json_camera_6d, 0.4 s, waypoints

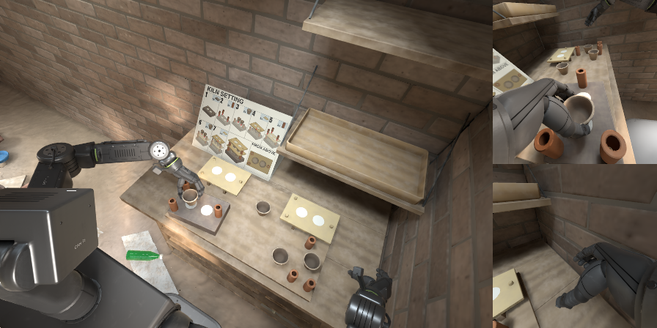R 342 313 713, -5 -1 100, 100 2 5, 70, tips 13 -2 104, 18 81 106, 3 81 105, -10 81 102, -23 79 90. L -208 120 919, -3 93 35, -100 -1 -6, 48, tips 13 -10 105, 18 -71 105, 3 -69 105, -11 -64 102, -23 -65 92. Base. Camera 897, 5 -64 -77
{"right": {"position": [0.342, 0.313, 0.713], "rotation": [0.016, -1.000, -0.010, 0.999, 0.015, 0.051], "gripper": 0.070, "thumb": [0.013, -0.002, 0.104], "index": [0.018, 0.081, 0.106], "middle": [0.003, 0.081, 0.105], "ring": [-0.010, 0.081, 0.102], "little": [-0.023, 0.079, 0.090]}, "left": {"position": [-0.208, 0.120, 0.919], "rotation": [0.050, 0.356, -0.933, -0.998, -0.011, -0.057], "gripper": 0.048, "thumb": [0.013, -0.010, 0.105], "index": [0.018, -0.071, 0.105], "middle": [0.003, -0.069, 0.105], "ring": [-0.011, -0.064, 0.102], "little": [-0.023, -0.065, 0.092]}, "base": [0.000, 0.000, 0.000]}

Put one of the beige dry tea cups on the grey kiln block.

{"right": {"position": [0.342, 0.313, 0.713], "rotation": [0.017, -1.000, -0.009, 0.999, 0.016, 0.051], "gripper": 0.070, "thumb": [0.013, -0.002, 0.104], "index": [0.018, 0.081, 0.105], "middle": [0.003, 0.080, 0.105], "ring": [-0.010, 0.082, 0.102], "little": [-0.024, 0.081, 0.089]}, "left": {"position": [-0.210, 0.120, 0.920], "rotation": [0.049, 0.353, -0.934, -0.998, -0.016, -0.058], "gripper": 0.032, "thumb": [0.013, -0.014, 0.105], "index": [0.018, -0.068, 0.105], "middle": [0.003, -0.066, 0.105], "ring": [-0.011, -0.064, 0.102], "little": [-0.023, -0.066, 0.092]}, "base": [0.000, 0.000, 0.000]}
